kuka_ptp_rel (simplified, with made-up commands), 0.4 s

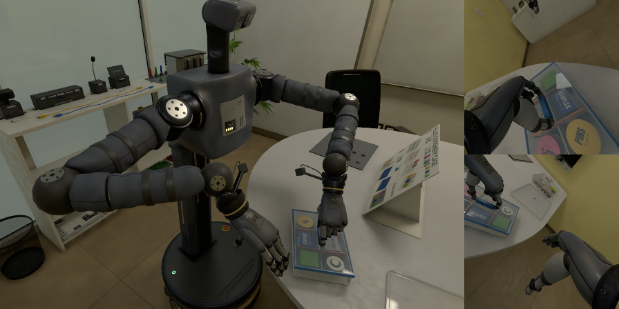R joints 48 81 -51 133 60 -63 41, 440 -281 175, 0 0 -100, 97 26 0, 96, tips 15 -12 123, 21 106 124, 4 106 125, -13 107 122, -28 104 102. L joints 82 27 -104 100 65 -40 24, 502 -24 71, 0 0 -100, -51 86 0, 37, tips 16 -10 125, 15 -79 125, 6 -45 62, -10 -43 56, -22 -42 51. Torso joints 645. Base. Camera 653 -647 705, -55 66 -52, 76 65 2

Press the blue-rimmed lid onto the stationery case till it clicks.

R: PTP_REL {A1 0.06, A2 -0.29, A3 -0.02, A4 -0.34, A5 0.08, A6 -0.14, A7 -0.21}
L: PTP_REL {A1 -1.34, A2 -0.35, A3 -0.37, A4 -1.22, A5 -0.85, A6 0.94, A7 -0.36}
L: GRIP(22.4)
L: SET_thumb({thumb_x -0.6, thumb_y 0.9, thumb_z 0.0})
